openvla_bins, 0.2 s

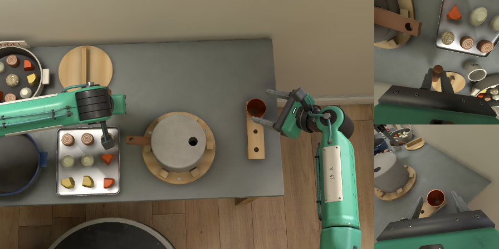R 202 -47 1307, -68 -23 69, 47 -86 18, 72. L -206 -48 1302, -1 -2 100, -100 5 -1, 21. Base. Camera 1348, 0 -22 -98

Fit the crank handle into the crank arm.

128 128 128 128 128 128 168 129 131 122 110 126 105 28 128 128 128
